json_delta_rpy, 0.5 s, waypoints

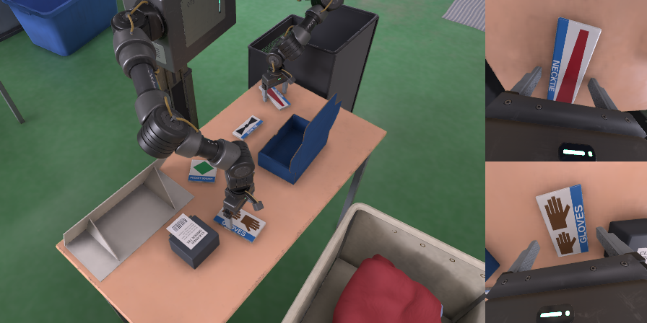R 509 -348 71, 0 0 -100, 3 -100 0, 110. L 272 255 15, 0 0 -100, -42 -91 0, 90. Base. Camera 935 -927 1252, -36 51 -78, 82 57 -1

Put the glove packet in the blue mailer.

{"right": {"position": {"x": 0.1, "y": 0.0, "z": -0.1}}, "left": {"position": {"x": -0.1, "y": -0.2, "z": 0.2}, "rotation": {"roll": 0.0, "pitch": 0.0, "yaw": 0.3}, "grip": 0.49}}
